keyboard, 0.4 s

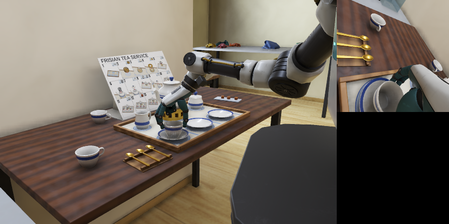R 10 334 931, 0 100 0, -100 0 -4, 62, tips 15 8 124, 24 85 125, 6 85 125, -10 43 56, -22 42 51. Base. Camera 396, -1 30 96, 100 2 0

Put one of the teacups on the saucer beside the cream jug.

> z19 thumb 0 -12 0 index 0 10 0 middle 0 11 0 ring 0 -1 3 little 1 -2 3
